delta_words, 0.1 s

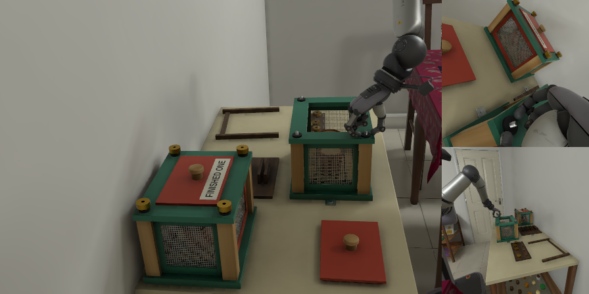R 275 505 1027, 0 100 0, -99 0 -17, 13, tips 15 21 90, 15 56 91, 6 37 56, -8 35 50. Base. Camera 661, -4 44 90, 100 9 0

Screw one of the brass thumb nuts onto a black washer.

R right 0 tipaway 0 open 2t499500500i499502500m500500503r500499503 B500500500
